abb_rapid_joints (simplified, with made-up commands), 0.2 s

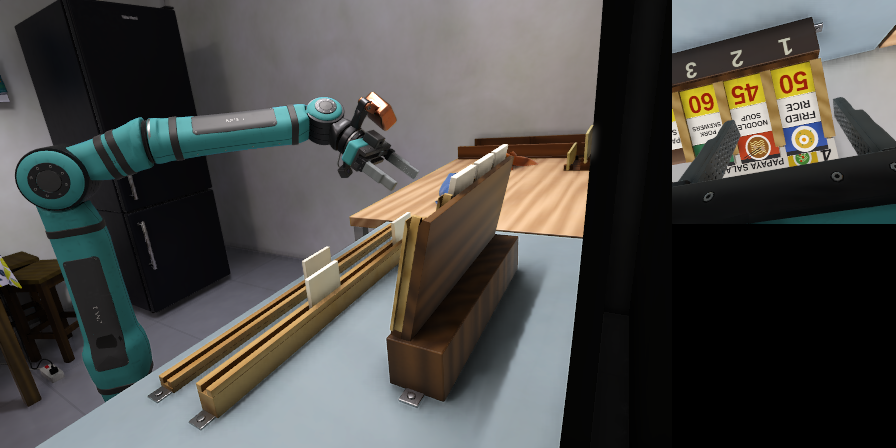R joints -55 -6 97 -48 58 65, 544 454 206, 82 8 -57, -10 100 0, 97. Camera 980 -239 373, -65 70 -30, 76 65 -11
MoveAbsJ [-55.5,-6.3,96.9,-48.2,57.7,64.8], v10, fine, tool0;
g_MoveTo 96.5;

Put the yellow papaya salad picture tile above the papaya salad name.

MoveAbsJ [-61.8,-4.6,100.1,-55.2,58.6,75.3], v400, fine, tool0;
